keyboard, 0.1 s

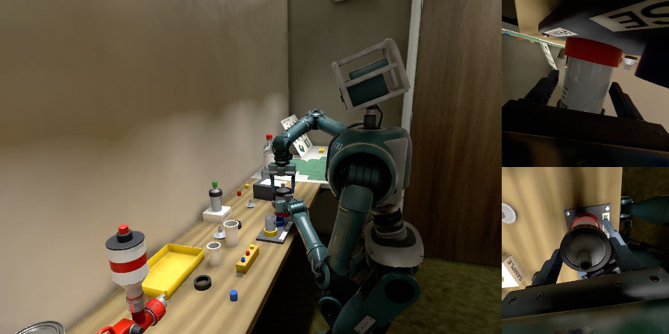R 119 481 1291, 1 100 -1, 97 -1 -26, 76. L 120 537 1287, -14 23 96, -99 1 -15, 83. Base. Camera 606, -1 28 96, 100 5 0

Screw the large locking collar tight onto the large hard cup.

R> r1 q2 x5 L> d1 r1 s4
